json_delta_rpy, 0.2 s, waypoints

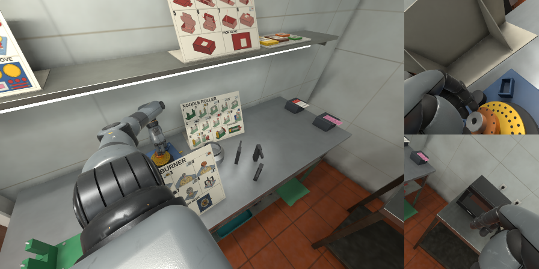R 511 -330 586, 0 0 -100, 100 0 0, 96, tips 17 -13 122, 29 106 123, 6 107 125, -18 107 121. L 234 672 118, -1 1 -100, 1 100 1, 33, tips 17 -22 123, 26 -72 124, 6 -72 124, -13 -40 65. Base. Head 54 43. Camera 99 67 767, 42 60 -68, 81 -58 0

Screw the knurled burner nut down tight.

{"right": {"position": {"x": -0.4, "y": 0.6, "z": 0.8}, "rotation": {"roll": 0.0, "pitch": -0.1, "yaw": 0.0}, "thumb": {"thumb_x": 0.0, "thumb_y": 0.1, "thumb_z": 0.0}}, "left": {"position": {"x": -2.9, "y": 1.1, "z": 0.8}, "rotation": {"roll": 0.3, "pitch": -0.4, "yaw": 25.5}, "thumb": {"thumb_x": 0.0, "thumb_y": -0.3, "thumb_z": 0.2}, "index": {"index_x": 0.0, "index_y": 0.3, "index_z": -0.2}, "middle": {"middle_x": 0.0, "middle_y": 0.2, "middle_z": 0.0}, "ring": {"ring_x": -0.2, "ring_y": -0.1, "ring_z": 0.7}}, "base": {"forward": 0.0, "left": 0.1, "turn_left": 0.0}}
